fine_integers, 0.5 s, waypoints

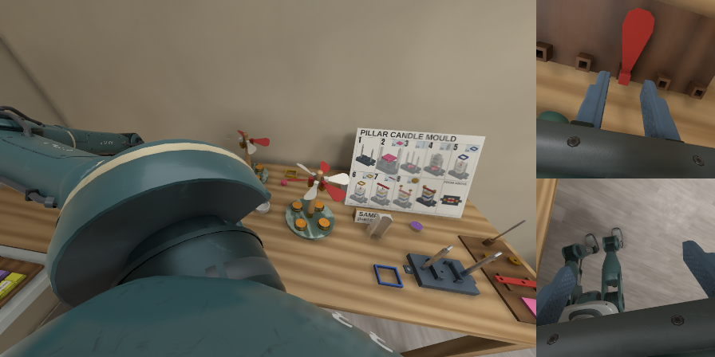R 411 -301 1296, 0 0 -100, 0 -100 0, 110. L -62 701 876, 0 -1 -100, -81 59 -1, 32. Base. Head 61 41. Camera 71 74 1360, 37 66 -65, 87 -49 0
41080,-30138,129585,-31413,3,-1,11000,-6239,70141,87582,-14237,27986,-120,3236,0,0,0,10611,7110

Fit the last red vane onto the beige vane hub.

41074,-30132,129589,-31414,3,-2,11000,-6195,70233,84739,-14236,27986,-119,2236,-1,-7,0,10604,7109
